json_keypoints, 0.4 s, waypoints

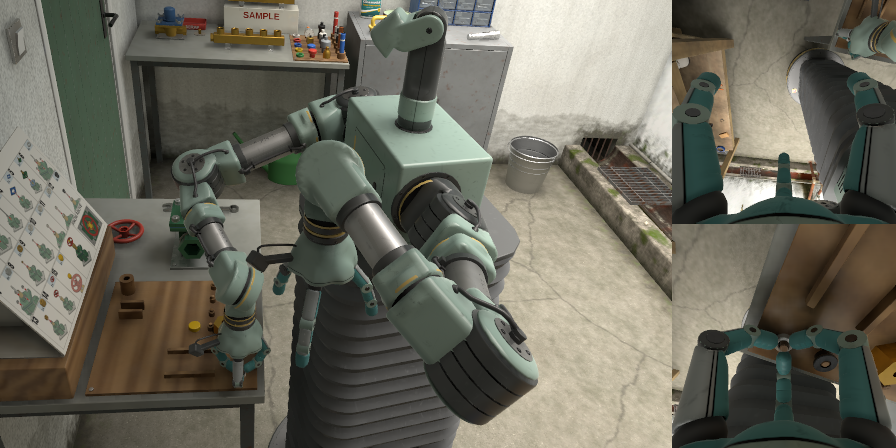R 354 72 4, 0 0 -100, -24 -97 0, 16, tips 0 -16 132, 13 7 132, -14 8 132. L 278 299 366, 0 0 -100, 50 -87 0, 142, tips 0 82 147, 71 -41 147, -71 -41 147. Base. Camera 487 890 967, -29 -77 -57, -95 29 9
{"right": {"points": [353.2, 71.8, 123.7, 357.9, 89.4, 3.7, 349.2, 54.6, 3.6], "thumb": [0.0, -16.2, 132.0], "index": [13.4, 7.5, 132.3], "middle": [-14.3, 8.0, 132.1]}, "left": {"points": [278.0, 299.3, 485.7, 318.2, 228.8, 365.7, 237.8, 369.6, 365.6], "thumb": [0.0, 82.0, 146.6], "index": [71.1, -41.0, 146.5], "middle": [-71.1, -41.0, 146.5]}, "base": [0.0, 0.0, 0.000]}

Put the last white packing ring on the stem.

{"right": {"points": [353.4, 71.8, 145.5, 356.3, 82.1, 25.5, 351.2, 61.8, 25.4], "thumb": [0.0, -11.1, 130.0], "index": [6.9, 3.8, 128.8], "middle": [-7.7, 4.6, 128.6]}, "left": {"points": [278.1, 299.4, 485.6, 318.3, 229.0, 365.6, 237.9, 369.8, 365.6]}, "base": [0.1, 0.0, 0.000]}
